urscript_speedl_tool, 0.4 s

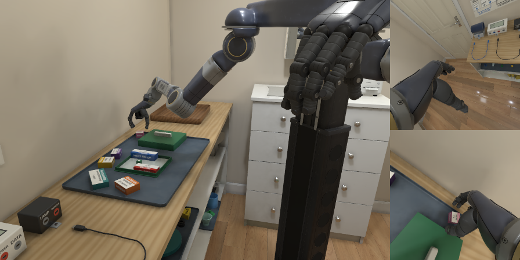R -276 465 1369, 1 100 0, -96 1 27, 60, tips 15 9 124, 24 84 126, 6 84 125, -10 40 66, -22 39 59. L 168 82 363, 0 100 0, 88 0 47, 96, tips 15 12 123, 21 -106 124, 4 -106 125, -13 -107 122, -28 -104 102. Base. Camera 542, 0 33 94, 100 0 0

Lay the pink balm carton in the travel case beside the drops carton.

speedl(in_tool([-0.071, 0.038, 0.034, 0.00, 0.00, -0.66]), a=5) # right
rq_move(95) # right
set_thumb([0.000, 0.000, 0.000]) # right
set_index([0.000, 0.000, 0.000]) # right
set_middle([0.000, 0.000, 0.000]) # right
set_ring([0.000, 0.000, 0.000]) # right
set_little([0.000, 0.000, 0.000]) # right
speedl(in_tool([0.002, 0.000, -0.001, 0.00, 0.00, 0.00]), a=5) # left
rq_move(0) # left
set_thumb([0.000, 0.000, 0.000]) # left
set_index([0.000, 0.000, 0.000]) # left
set_middle([0.000, 0.000, 0.000]) # left
set_ring([0.000, 0.000, 0.000]) # left
set_little([0.000, 0.000, 0.000]) # left
set_base([0.000, 0.000, 0.000])
